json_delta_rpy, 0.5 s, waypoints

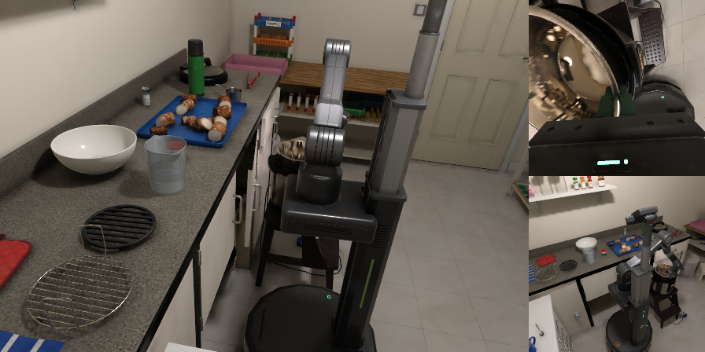R 10 -569 778, 22 -6 -97, -94 26 -23, 11. Base. Camera 154 1137 1640, 7 -86 -50, -99 -11 6

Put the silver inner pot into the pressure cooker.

{"arm": {"position": {"x": 0.1, "y": 0.6, "z": -11.8}, "rotation": {"roll": -0.4, "pitch": -1.6, "yaw": 0.0}, "grip": 0.00}}
